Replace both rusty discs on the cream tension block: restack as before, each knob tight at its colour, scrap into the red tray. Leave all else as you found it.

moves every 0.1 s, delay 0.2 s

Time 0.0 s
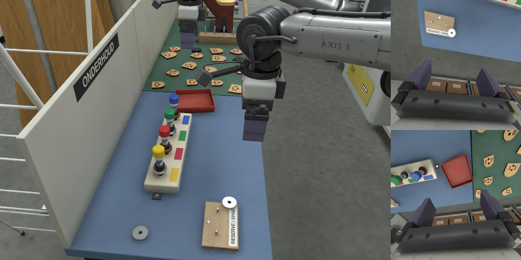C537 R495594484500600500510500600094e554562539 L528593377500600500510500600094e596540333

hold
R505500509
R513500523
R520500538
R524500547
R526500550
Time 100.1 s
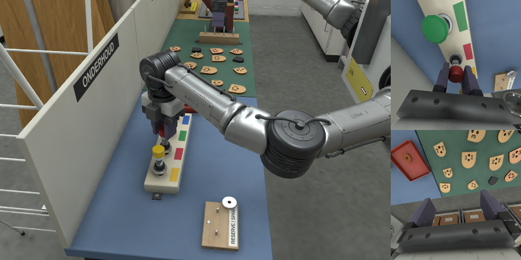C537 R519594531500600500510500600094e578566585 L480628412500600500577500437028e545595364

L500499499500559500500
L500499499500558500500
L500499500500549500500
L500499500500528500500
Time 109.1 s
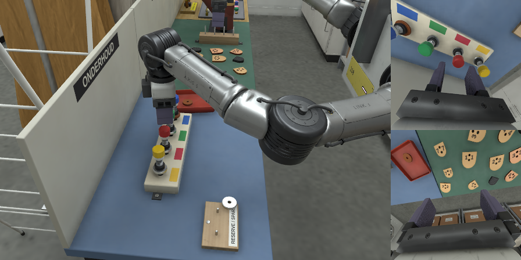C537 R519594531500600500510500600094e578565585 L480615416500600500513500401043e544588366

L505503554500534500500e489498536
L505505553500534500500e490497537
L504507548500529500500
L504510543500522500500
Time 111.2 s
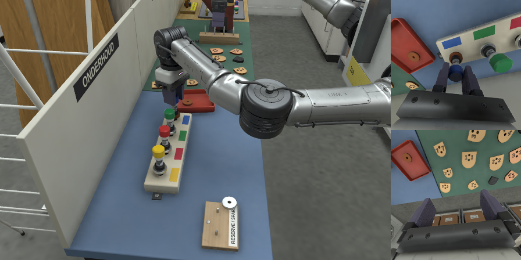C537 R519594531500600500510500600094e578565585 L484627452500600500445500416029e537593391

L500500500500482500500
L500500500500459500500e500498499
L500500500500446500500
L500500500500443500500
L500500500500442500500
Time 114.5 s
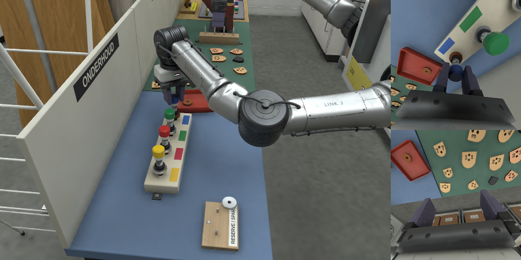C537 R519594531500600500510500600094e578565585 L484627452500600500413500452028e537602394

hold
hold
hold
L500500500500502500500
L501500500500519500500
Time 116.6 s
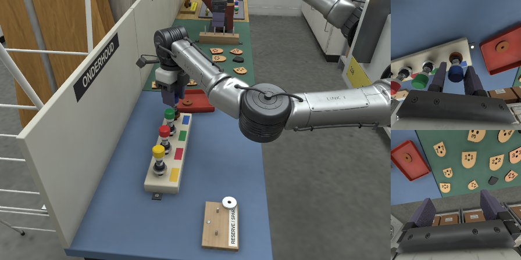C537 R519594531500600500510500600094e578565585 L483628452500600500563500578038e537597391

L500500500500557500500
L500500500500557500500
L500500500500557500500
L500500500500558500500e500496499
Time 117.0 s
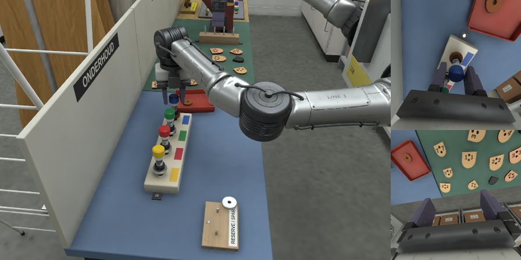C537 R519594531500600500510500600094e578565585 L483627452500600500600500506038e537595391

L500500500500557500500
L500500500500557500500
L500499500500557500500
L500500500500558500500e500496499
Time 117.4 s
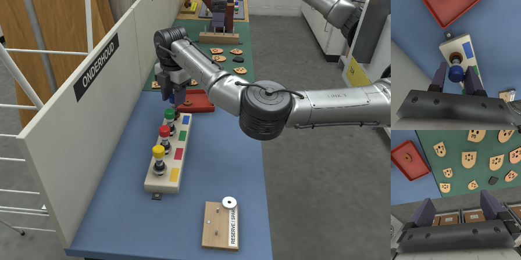C537 R519594531500600500510500600094e578566585 L483628452500600500572500431038e537594391

L500500500500558500500
L500500500500557500500
L500500500500556500500
L500500500500539500500
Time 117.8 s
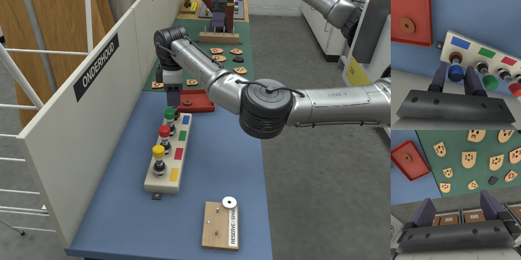C537 R519594531500600500510500600094e578566585 L483627452500600500497500400038e537593391

L500500500500517500500
hold
hold
L500500500500499500461
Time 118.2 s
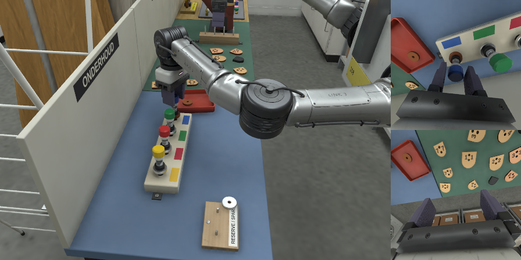C537 R519594531500600500510500600094e578566585 L483627452500600500445500417038e537593391

hold
hold
hold
hold
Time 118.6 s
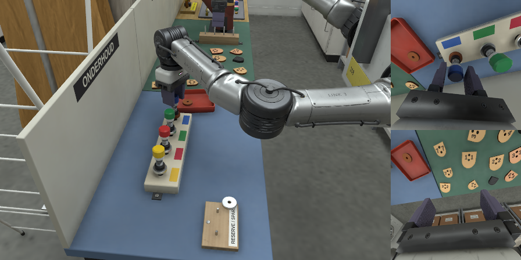C537 R519594531500600500510500600094e578566585 L483627452500600500445500416038e537593391

hold
hold
L500499500500494500500
L500497500500485500500e500496499
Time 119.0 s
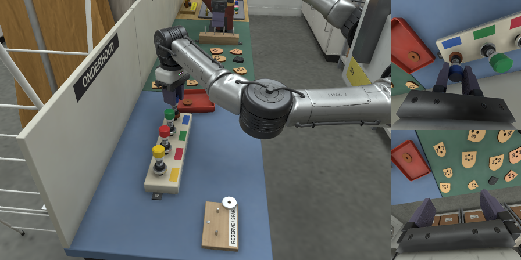C537 R519594531500600500510500600094e578566585 L483627452500600500445500416028e537593391

L500497500500470500500
L500497500500455500500
L500497500500446500500
L500497500500444500500e500499500
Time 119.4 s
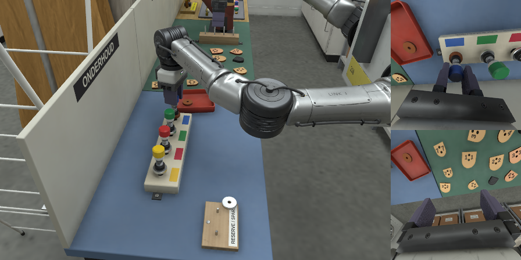C537 R519594531500600500510500600094e578565585 L483627452500600500473500404028e537593391

L500497500500444500500
L500497500500444500500
L500497500500444500500
L500497500500444500500e500500500
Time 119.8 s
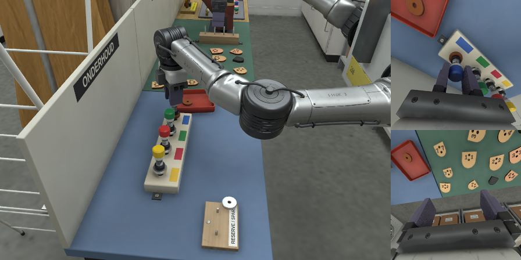C537 R519594531500600500510500600094e578565585 L483627452500600500551500414028e537594391

L500497500500444500500
L500497500500444500500
L500497500500444500500e499499501
L499497500500444500500
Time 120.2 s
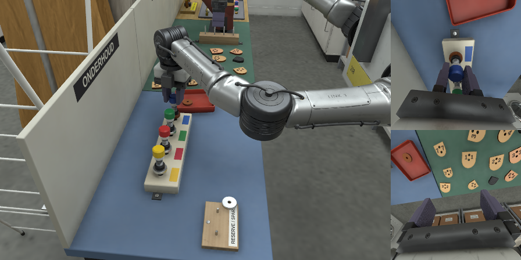C537 R519594531500600500510500600094e578565585 L484627452500600500597500477028e537595391

L499497500500444500500
L499497500500444500500
L499497500500444500500
L499497500500444500500e500499500
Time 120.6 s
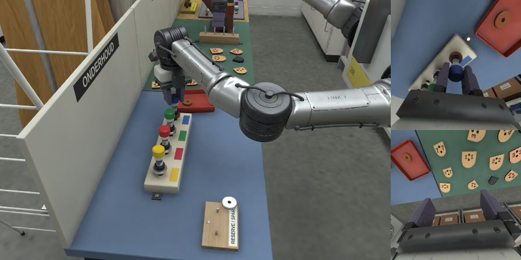C537 R520594531500600500510500600094e578566585 L484627452500600500584500555028e537596391

L499497500500444500500
L499497500500444500500
L499497500500444500500
L499497500500444500500
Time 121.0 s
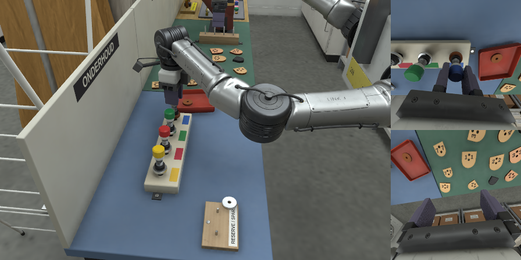C537 R520594531500600500510500600094e578566585 L484627452500600500518500598028e537597391

L499497500500444500500e500500501
L499497500500444500500
L499497500500445500500
L499497500500444499500
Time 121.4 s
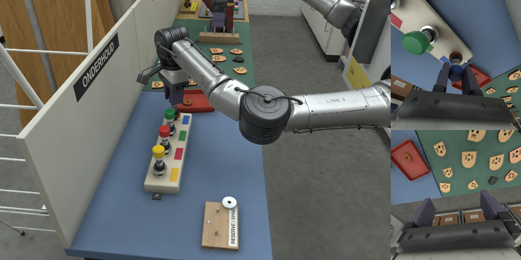C537 R520594531500600500510500600094e578566585 L484627452500600500441500581028e537598392

L499497500500444500500e500502502
L499497500500444500500
L499497500500444500500
L499497500500445500500e500502502
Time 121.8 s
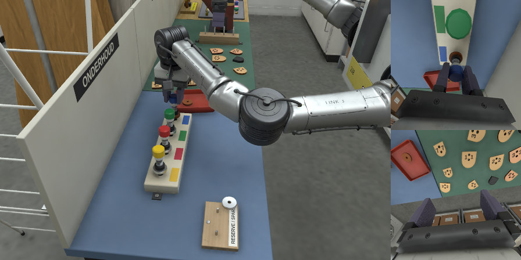C537 R519594531500600500510500600094e578565585 L484627452500600500401500514028e537600393

L500497500500462500500
L500498500500484500500
hold
hold
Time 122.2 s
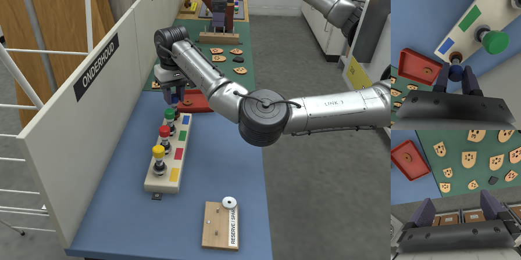C537 R519594531500600500510500600094e578565585 L483627452500600500412500452028e537601393

L500498500500500500510
hold
hold
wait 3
L500501500500503499500
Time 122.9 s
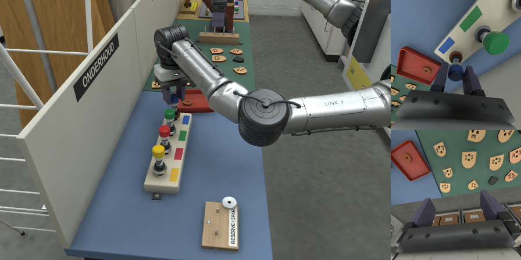C537 R519594531500600500510500600094e578565585 L483627452500600500412500452038e537601393

L500502500500510500500
L500501500500522500500
L500501499500538500500
L500500499500550500500
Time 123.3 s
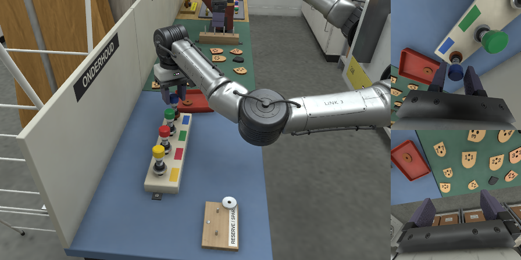C537 R519594531500600500510500600094e578565585 L483627452500600500410500457038e537601393

L500500500500555500500e500493497
L500500500500556500500
L499500500500556500500
L500500500500556499500
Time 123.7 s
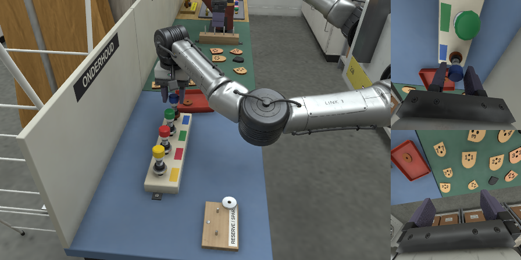C537 R519594531500600500510500600094e578565585 L484627452500600500402500521038e537600393

L500500500500556500500
L500500500500556500500e500495498
L500500500500556500500
L500499500500556500500
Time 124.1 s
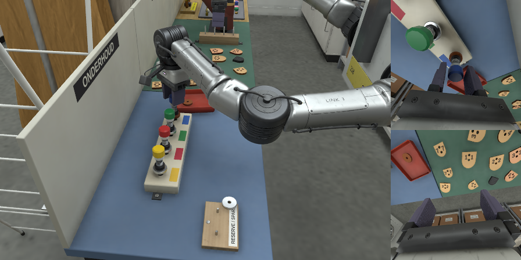C537 R519594531500600500510500600094e578565585 L483627452500600500448500585038e537598392

L500499500500556500500
L500500500500556500500e499495500
L500500500500556500500
L500500500500556500500
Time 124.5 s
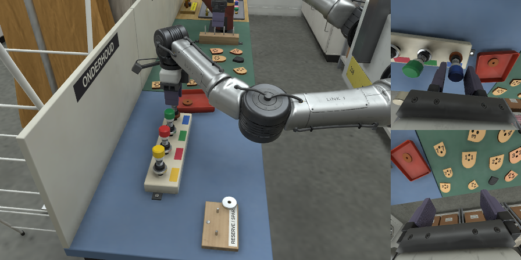C537 R519594531500600500510500600094e578565585 L483627452500600500525500597038e537597392

L500500500500556500500
L500500500500556500500e500496499
L500500500500555500500
L500500500500556500500
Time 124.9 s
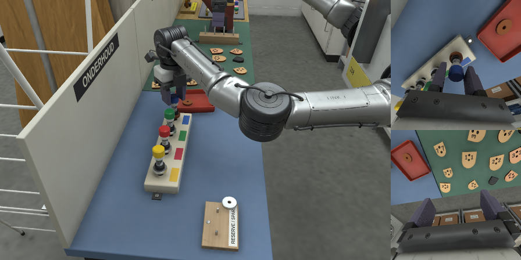C537 R519594531500600500510500600094e578566585 L483627452500600500588500548038e537596391

L500501500500556500500
L500500500500556500500
L500500500500556500500e500496499
L500500500500556500500
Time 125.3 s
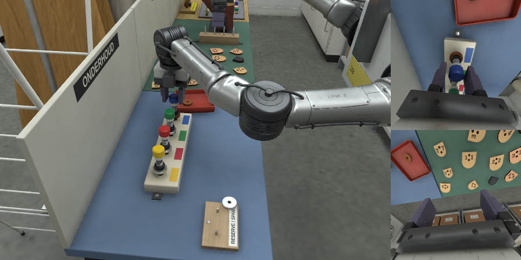C537 R519594531500600500510500600094e578565585 L483627452500600500592500461038e537595391

L500499500500556500500
L500499500500556500500
L500500500500556500500e500496499
L500500500500556500500
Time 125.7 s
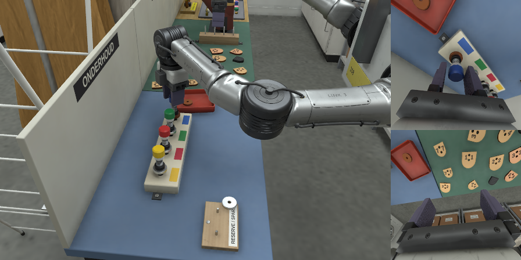C537 R519594531500600500510500600094e578566585 L483627452500600500545500411038e536594391

L500500500500556500500
L500501500500547500500
L500500500500527500500
hold
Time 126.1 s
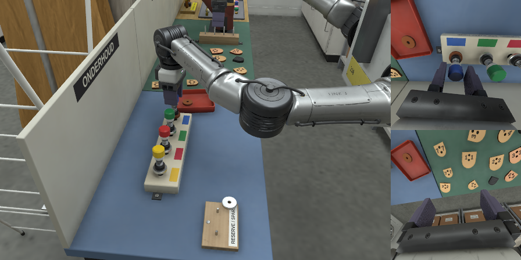C537 R519594531500600500510500600094e578565585 L483627452500600500466500406038e537593391

L500500500
hold
L500500500500500500461
L500500500
hold
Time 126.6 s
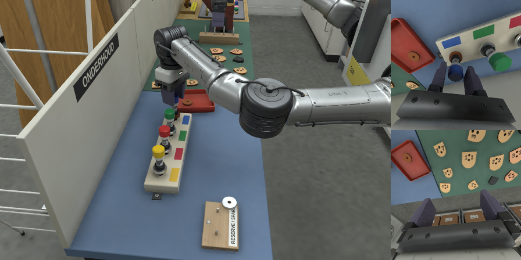C537 R519594531500600500510500600094e578565585 L483627452500600500445500417038e537593391

hold
hold
hold
L500499500500497500500
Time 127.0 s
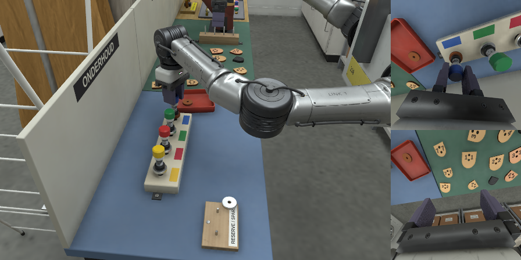C537 R519594531500600500510500600094e578565585 L483627452500600500445500417029e537593391

L500498500500489500500
L500497500500477500500
L500497500500462500500e500497499
L500497500500450500500
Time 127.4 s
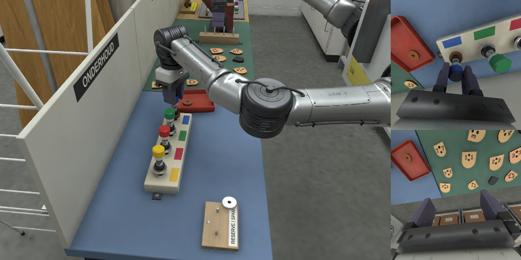C537 R519594531500600500510500600094e578565585 L483627452500600500450500413028e536593391

L500497500500445500500
L500497500500444500500
L500497500500444500500e500498499
L500497500500444500500
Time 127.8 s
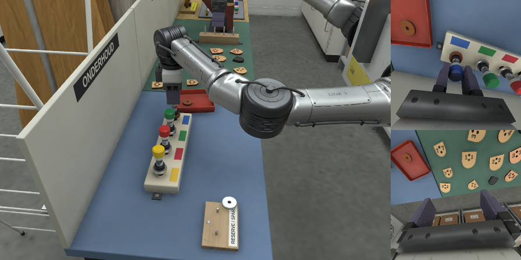C537 R519594531500600500510500600094e578565585 L483627452500600500513500401028e536593391

L500497500500444500500
L500497500500444500500
L500497500500444500500
L500497501500444500500e499499502
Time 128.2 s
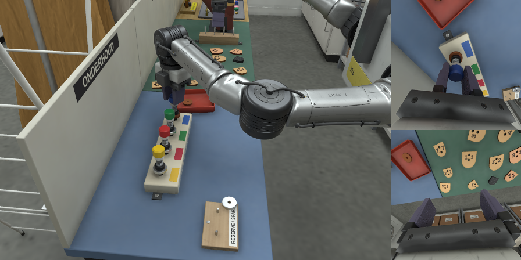C537 R519594531500600500510500600094e578566585 L483627452500600500581500441028e537594391

L500497501500444500500
L499497501500444500500
L499497500500444500500
L499497500500444500500e500499500
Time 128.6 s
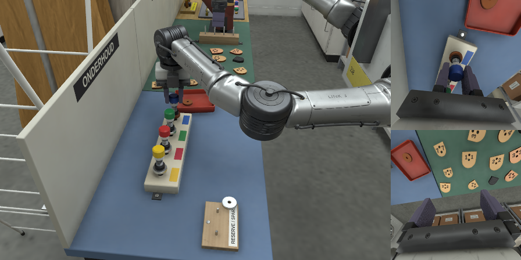C537 R519594531500600500510500600094e578565585 L484627452500600500599500517028e537595391

L499497500500444500500
L499497500500443500500
L499497500500444500500
L499497500500444500500
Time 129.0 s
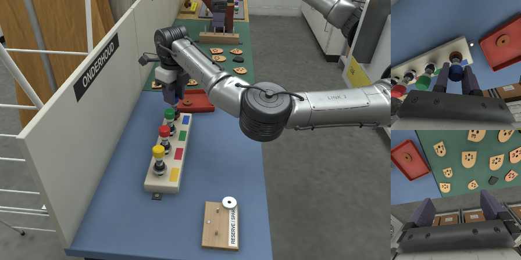C537 R520594531500600500510500600094e578566585 L484627452500600500556500583028e537596391

L499497500500444500500e499499502
L499497500500444500500
L499497500500444500500
L499497500500444500500
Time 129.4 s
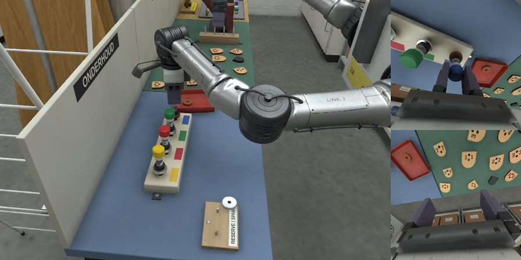C537 R519594531500600500510500600094e578566585 L484627452500600500478500598028e537597392

L499497500500444500500e500500501
L499497500500444500500
L499497500500444500500
L499497499500444500500
